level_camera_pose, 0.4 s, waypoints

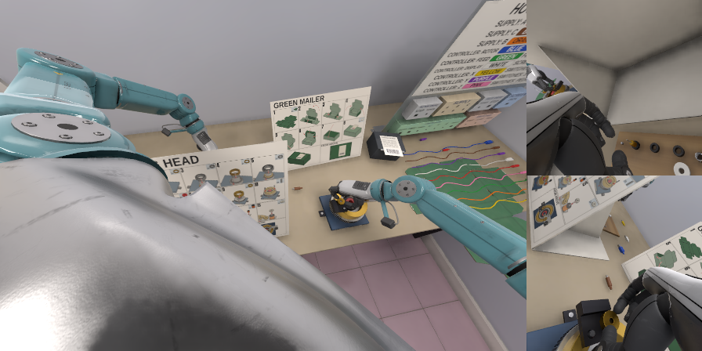R 273 574 249, 0 100 0, -76 0 65, 10, tips 17 29 106, 18 64 107, 7 44 71. L -201 568 415, 0 100 0, -75 0 66, 11, tips 17 -28 107, 18 -66 107, 6 -44 74. Base. Head 39 58. Camera 674, 0 85 53, 100 0 0
R568643312500600500424500565010t500500500i500500500m500500500 L450642354500600500425500566011t500500500i500500500m500500500 B500500500 E500500

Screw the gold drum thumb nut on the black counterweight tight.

R568644312500600500461500592000t501504498i501494498m500500496 L450642354500600500425500566012m499500500
